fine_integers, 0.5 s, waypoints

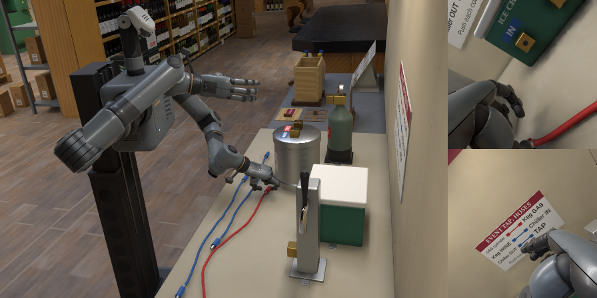R 436 -123 513, 53 82 -23, 82 -56 -13, 96, tips 17 -13 122, 29 106 123, 6 107 125, -18 107 121. L 487 34 32, 18 31 -93, -98 5 -18, 19, tips 17 -22 108, 26 -70 109, 6 -44 75, -13 -40 67. Base. Camera 611 -1353 872, -18 89 -42, 98 16 -9
43578,-12331,51324,-18592,-8604,-13705,9600,1683,-1268,12194,2906,10596,12350,560,10699,12461,-1797,10679,12108,48735,3387,3161,-19517,19870,1326,1901,1747,-2163,10783,2612,-7041,10888,560,-4386,7502,-1309,-4021,6714,0,0,0

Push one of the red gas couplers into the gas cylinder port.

43548,-12386,51322,-18598,-8597,-13708,9600,1682,-1267,12195,2905,10594,12351,560,10697,12462,-1797,10676,12109,49603,6749,5689,-18273,21005,1310,1790,1747,-2227,10780,2583,-7036,10890,560,-4380,7453,-1327,-4069,6653,4,0,0
